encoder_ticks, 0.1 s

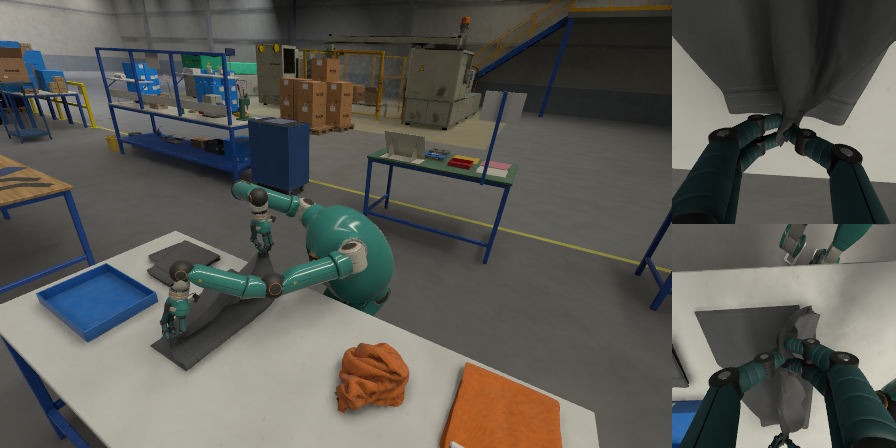R joints 139 45 -65 104 116 -102 -26, 392 4 208, 0 0 -100, -52 86 0, 0, tips 0 -5 141, 12 8 144, -12 7 144. L joints 109 23 -4 40 11 -102 -49, 757 199 74, 27 13 -95, -51 86 -3, 0, tips 0 8 142, 12 -9 144, -12 -8 144. Torso joints 331. Base. Camera 689 1124 909, -44 -78 -45, -88 48 5
3632,2565,1308,3233,3372,888,1750,0,0,-5,141,12,8,144,-12,7,144,3287,2309,2007,2498,2168,886,1489,0,0,8,142,12,-9,144,-12,-8,144,331,0,0,2048

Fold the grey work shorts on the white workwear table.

3662,2579,1298,3212,3398,879,1728,0,0,15,128,12,-11,135,-12,-10,135,3288,2309,2006,2495,2168,888,1489,0,0,-13,129,12,10,135,-12,8,136,331,0,0,2048
